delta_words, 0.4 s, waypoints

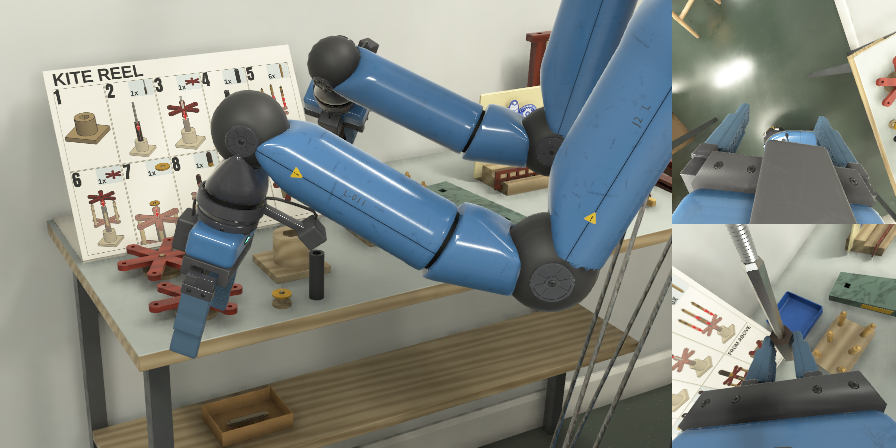R 14 506 1550, 6 68 73, 93 22 -28, 26. L -137 521 949, -26 97 5, 19 0 98, 94. Base. Camera 675, 0 40 92, 100 -1 0

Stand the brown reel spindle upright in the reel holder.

R left 39 down 14 near 90 tipaway 4 ccw 25 tipright 7 close 26 L right 0 B500500500
